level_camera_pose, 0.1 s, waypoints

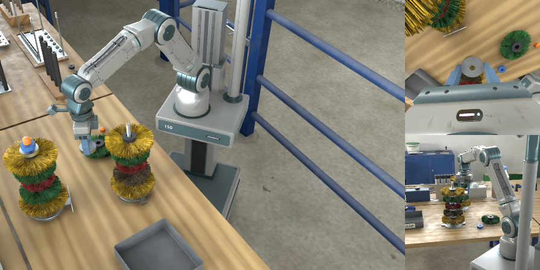R -333 945 1031, 1 100 1, -12 -1 99, 52. Base. Camera 1944, 3 65 76, 100 -5 0
R417736508501600501488499599052 B500500500

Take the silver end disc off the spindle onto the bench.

R415761516501600501488499599043 B501500500
